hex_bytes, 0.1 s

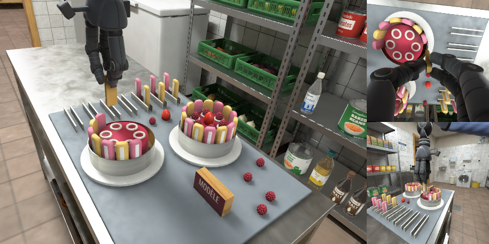R -142 242 530, -2 100 2, -62 -3 79, 4, tips 0 -14 177, 15 11 178, -15 14 178. Base. Camera 434, 5 55 83, 100 -9 0

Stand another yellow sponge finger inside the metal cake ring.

80D7F88027F680380CFFF800800800800800800800800800800800800
